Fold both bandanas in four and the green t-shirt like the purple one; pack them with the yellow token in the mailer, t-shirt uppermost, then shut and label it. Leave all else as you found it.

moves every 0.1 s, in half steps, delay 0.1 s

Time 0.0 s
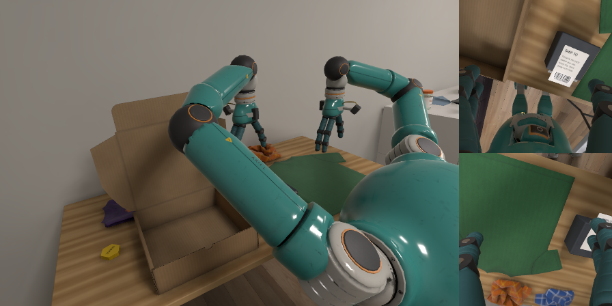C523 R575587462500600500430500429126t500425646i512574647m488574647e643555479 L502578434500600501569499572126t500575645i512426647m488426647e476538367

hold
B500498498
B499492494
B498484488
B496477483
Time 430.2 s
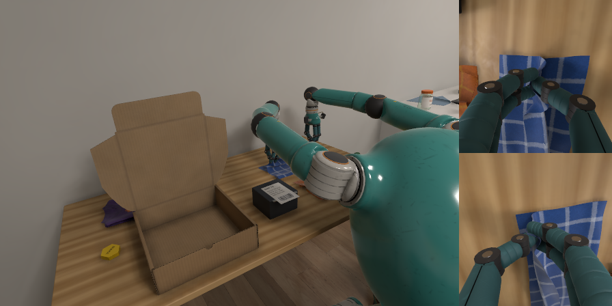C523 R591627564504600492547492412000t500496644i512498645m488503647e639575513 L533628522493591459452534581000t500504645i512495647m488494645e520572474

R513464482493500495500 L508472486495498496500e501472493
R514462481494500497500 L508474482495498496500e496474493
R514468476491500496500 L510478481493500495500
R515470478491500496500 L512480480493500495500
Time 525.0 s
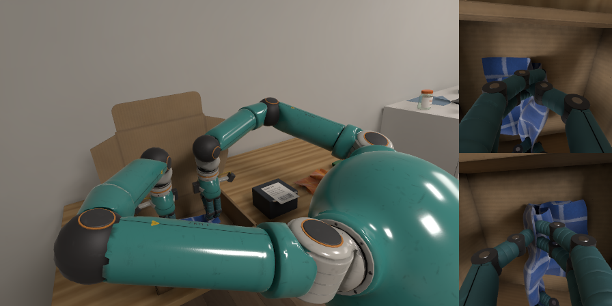C523 R470624422491598517546519413000t500490647i512507648m488507649e524559467 L439623405491598517454481587000t500495641i512503644m488493646e446561321

R488524520 L489524522
R488524523 L488524523
R489522522 L489522522
R490520519 L490520519
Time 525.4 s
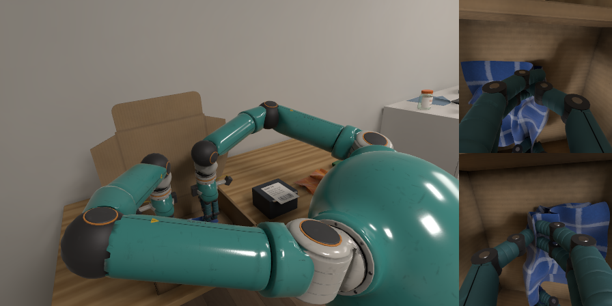C523 R467629426491598517546520413000t500490647i512507648m488507649e524562469 L437628410491598518454480587000t500495641i512503644m488493646e444563325

R491518517503500501500 L491520517
R491516517 L492518514
R492516514 L493514513501500502500
R493512513 L493512513
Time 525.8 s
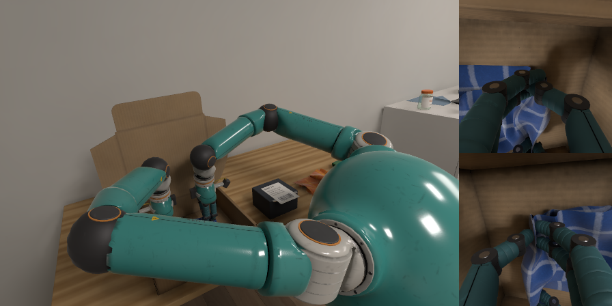C523 R465632430491598518546521414000t500490647i512507648m488507649e524565470 L435632413490598518454480587000t500495641i512503644m488493646e444565329

R496510509 L494510510
R495508507 L495508507
R497506506 L497506506
R497504504 L498504505
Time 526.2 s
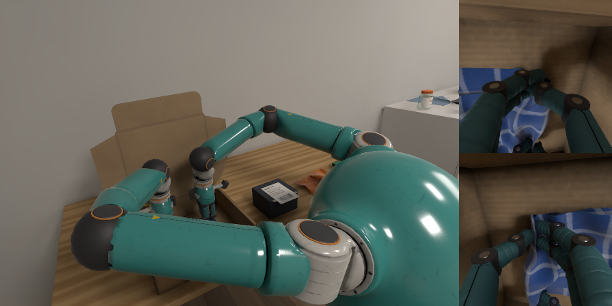C523 R464635432490598518546521414000t500490647i512507648m488507649e524567471 L434634416490598518454479586000t500495641i512503644m488493646e443566331

R499504503 L499502503
hold
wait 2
R498500501t500527483i500480488m500477487 L499502503t500486490i500512493m500517491
Rt500510493i500496495m500494494 L497502504501500497500t500504499i500495499m500502497
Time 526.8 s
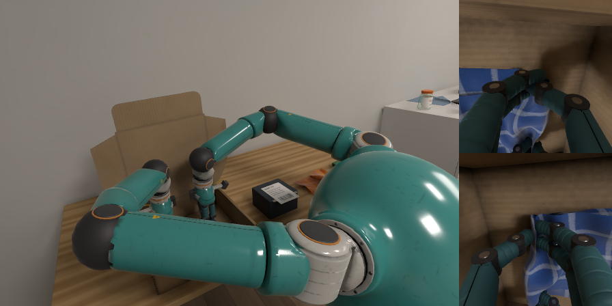C523 R464635432490598518546521414000t500490647i512507648m488507649e524567471 L433634416490598518454479586000t500495641i512503644m488493646e443567332

R499500503t500489498i500514499m500514498 L497502504t500521503i500478502m500486500
R497500504497500499500t500481500i500520500m500520499 L499500503499500498500t500533505i500472503m500479501
Rt500478501i500521500m500522500 L499498503t500535505m500478501
R499500503t500488500i500512500m500512500 L497498504t500522502i500481502m500488500
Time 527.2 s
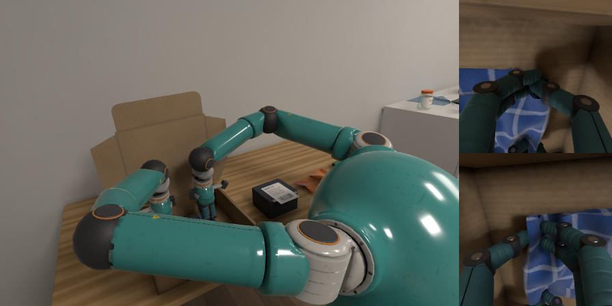C523 R463635433491598518546520413018t500482645i512517646m488516646e524567472 L433635417491598518454480586006t500510643i512491644m488482646e443567333

R499500503t500497500i500507500 Lt500507500m500496500
L499500503497500499500t500500501i500496500
R498498501497500499500 L499500503t500498500m500501500
R499498503 L500498504
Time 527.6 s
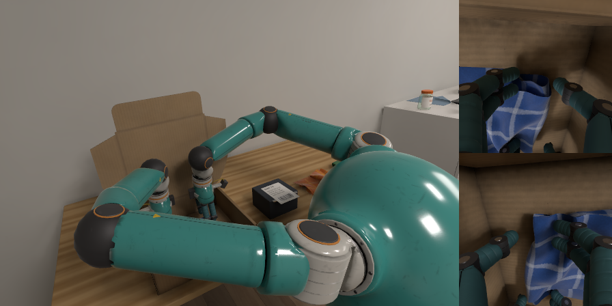C523 R463635433491598517546520413041t500471645i512529646m488528646e524567472 L433634417492598517454481587041t500530645i512473646m488471647e443567334

R497500504e502492499 L499498503
Ri500499500e501492497 L497498504
R498498501499500498500i500498500 L497500502497500499500
R499498503 L499498503
